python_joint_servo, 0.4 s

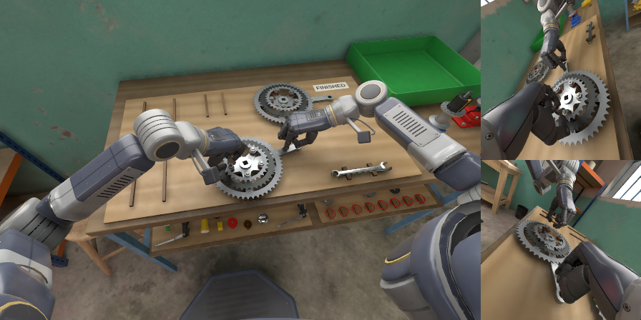R joints 66 67 -89 80 124 -72 -75, 462 -200 30, -3 35 -94, 18 92 34, 0, tips 21 44 81, 17 49 125, 6 44 74, -10 40 66, -23 39 60. L joints 31 54 -76 110 51 -72 9, 416 -30 54, 4 -6 -100, -52 85 -8, 10, tips 17 -29 106, 18 -66 108, 7 -43 74, -10 -40 66, -21 -39 60. Torso joints 507. Base. Camera 101 -11 537, 55 -8 -83, -15 -99 0
right.servo_j([1.149, 1.174, -1.549, 1.391, 2.156, -1.251, -1.313])
right.gripper.move(0.000)
right.move_thumb(0.021, 0.044, 0.081)
right.move_index(0.017, 0.049, 0.125)
right.move_middle(0.006, 0.044, 0.074)
right.move_ring(-0.010, 0.040, 0.066)
right.move_little(-0.023, 0.039, 0.060)
left.servo_j([0.534, 0.943, -1.332, 1.922, 0.894, -1.250, 0.165])
left.gripper.move(0.010)
left.move_thumb(0.017, -0.029, 0.106)
left.move_index(0.018, -0.066, 0.108)
left.move_middle(0.007, -0.043, 0.074)
left.move_ring(-0.010, -0.040, 0.066)
left.move_little(-0.021, -0.039, 0.060)
torso.move(0.507)
base.move(0.000, 0.000, 0.000)

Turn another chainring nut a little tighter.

right.servo_j([1.143, 1.165, -1.561, 1.382, 2.141, -1.242, -1.320])
right.move_index(0.015, 0.058, 0.127)
right.move_middle(0.006, 0.044, 0.075)
right.move_little(-0.022, 0.039, 0.060)
left.servo_j([0.555, 0.924, -1.379, 1.899, 0.882, -1.201, 0.139])
left.move_thumb(0.018, -0.029, 0.106)
left.move_index(0.017, -0.065, 0.108)
